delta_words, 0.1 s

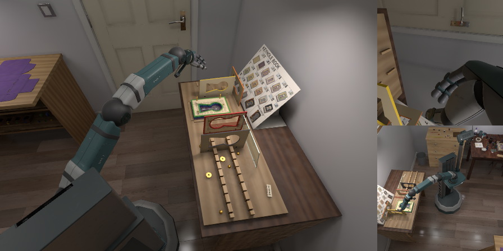R 71 565 878, 76 64 15, -17 -3 98, 19, tips 15 30 125, 24 64 126, 6 64 125. Base. Camera 811, -1 77 63, 100 2 0

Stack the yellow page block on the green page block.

R down 16 near 1 tipaway 0 open 3t500499500i500501500m500500501
